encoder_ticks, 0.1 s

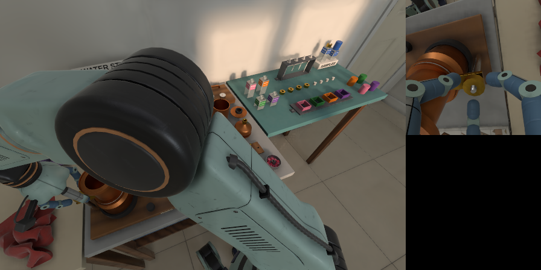R joints -47 28 81 -15 69 17, 376 369 140, 2 -13 -99, 81 58 -6, 39, tips 0 -27 146, 24 13 147, -24 14 146. Torso joints 184. Base. Camera 43 170 627, 53 -33 -78, -52 -85 0
1511,2366,2975,1879,2830,2243,39,0,-27,146,24,13,147,-24,14,146,184,0,0,2048

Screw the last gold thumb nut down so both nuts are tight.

1511,2367,2978,1879,2825,2244,39,0,-27,146,24,13,147,-24,15,146,184,0,0,2048
